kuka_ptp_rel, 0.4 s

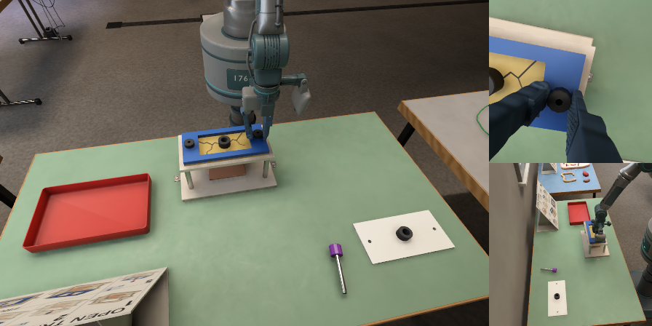R joints -3 36 116 0 27 2, 517 23 158, 1 0 -100, -1 100 0, 28. Torso joints 251. Base. Camera 1069 -74 695, -64 5 -77, 7 100 1

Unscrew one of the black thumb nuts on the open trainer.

PTP_REL {A1 0.47, A2 -0.81, A3 1.85, A4 -0.75, A5 -0.97, A6 -47.83}
GRIP(0.0)
